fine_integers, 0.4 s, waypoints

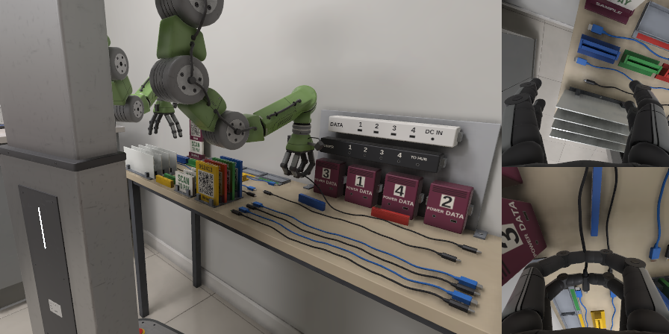R 454 -340 72, 2 2 -100, -92 39 -1, 0, tips 18 -5 129, 18 4 129, -18 10 129, -18 -11 129. L 559 342 143, 2 1 -100, 1 -100 -1, 126, tips 18 74 147, 18 -74 147, -18 -74 147, -18 74 147. Base. Camera -489 -654 367, 86 45 -26, 47 -88 2
45357,-34040,7233,-17272,25964,75,0,1842,-480,12872,1842,444,12877,-1842,1022,12890,-1842,-1055,12894,55913,34219,14280,-31321,-202,-345,12610,1842,7400,14658,1842,-7407,14654,-1842,-7407,14654,-1842,7407,14654,0,0,0

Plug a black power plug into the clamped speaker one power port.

41400,-42308,9117,-11549,29051,35,0,1843,1297,11372,1842,-2283,10491,-1842,-1828,10566,-1842,1825,10608,55936,34155,14304,-31309,-201,-337,12610,1842,7402,14656,1842,-7410,14652,-1842,-7410,14652,-1842,7410,14652,0,4,1
